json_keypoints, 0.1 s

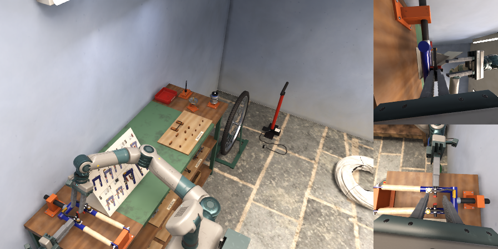R 662 22 162, 3 34 -94, 99 -11 -1, 44. L 663 80 106, 0 -100 1, 9 1 100, 10. Base. Camera -181 647 1568, 31 -69 -66, -89 -46 6
{"right": {"points": [658.7, -18.5, 275.3, 630.4, 25.6, 162.7, 694.4, 18.7, 162.3]}, "left": {"points": [662.2, 199.9, 105.3, 664.1, 80.0, 120.9, 661.4, 79.8, 90.9]}, "base": [0.0, 0.0, 0.000]}

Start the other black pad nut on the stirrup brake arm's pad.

{"right": {"points": [662.7, -17.7, 272.3, 630.6, 23.9, 159.7, 695.0, 24.0, 159.8]}, "left": {"points": [662.3, 200.0, 105.0, 663.8, 80.0, 115.5, 661.9, 79.9, 95.3]}}
